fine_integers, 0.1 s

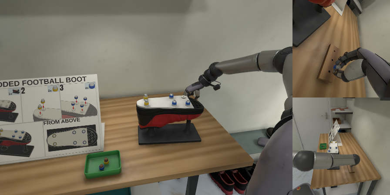R 515 -412 62, 0 0 -100, 81 59 0, 11, tips 13 29 103, 20 52 105, 6 52 104, -8 36 47. Base. Camera 101 304 510, 64 -61 -47, -70 -72 0
51534,-41175,6222,-14194,-27993,-1,1058,1320,2917,10322,1999,5244,10489,552,5225,10436,-821,3586,4697,0,0,0

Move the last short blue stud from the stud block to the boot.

50968,-39349,10831,-10157,-29689,-7,0,1406,3920,10002,1931,4726,10279,525,4655,10218,-819,3589,4689,2,4,2
